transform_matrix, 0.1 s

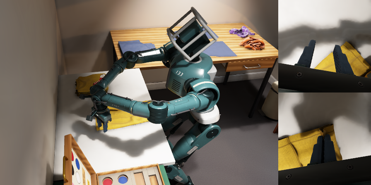R 572 -40 52, 2 -38 -92, 1 -92 38, 2. L 561 163 95, -1 2 -100, 51 -86 -2, 39. Base. Camera 617 1120 1100, -20 -76 -63, -97 22 4
right matrix: 1.000 0.008 0.020 0.572 0.015 -0.924 -0.383 -0.040 0.016 0.383 -0.924 0.052; gripper: 0.002
left matrix: 0.862 0.506 -0.013 0.561 0.506 -0.862 0.015 0.163 -0.003 -0.020 -1.000 0.095; gripper: 0.039
base: 0.000 0.000 0.000

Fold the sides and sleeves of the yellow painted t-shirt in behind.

right matrix: 1.000 0.014 0.027 0.573 0.024 -0.909 -0.416 -0.033 0.019 0.416 -0.909 0.044; gripper: 0.000
left matrix: 0.799 0.601 -0.015 0.559 0.601 -0.799 0.014 0.174 -0.003 -0.020 -1.000 0.098; gripper: 0.042
